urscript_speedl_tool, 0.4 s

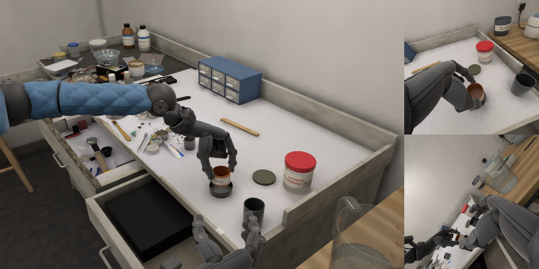R 34 451 443, -8 0 100, 99 13 8, 72, tips 17 2 124, 28 91 125, 6 90 124, -17 91 121. L 39 505 669, 22 91 -36, -78 -6 -63, 25, tips 17 -16 124, 26 -70 125, 6 -45 63, -14 -43 57. Camera 567, -1 52 85, 100 1 0

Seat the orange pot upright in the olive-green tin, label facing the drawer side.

speedl(in_tool([0.000, 0.000, 0.000, 0.00, 0.00, 0.00]), a=5) # right
rq_move(63) # right
set_thumb([0.000, 0.000, 0.000]) # right
set_index([0.000, 0.000, 0.000]) # right
set_middle([0.000, 0.000, 0.000]) # right
set_ring([0.000, 0.000, 0.000]) # right
speedl(in_tool([-0.012, -0.008, 0.032, 0.00, 0.00, 0.00]), a=5) # left
rq_move(230) # left
set_thumb([0.000, 0.000, 0.000]) # left
set_index([0.000, 0.000, 0.000]) # left
set_middle([0.000, 0.000, 0.000]) # left
set_ring([0.000, 0.000, 0.000]) # left
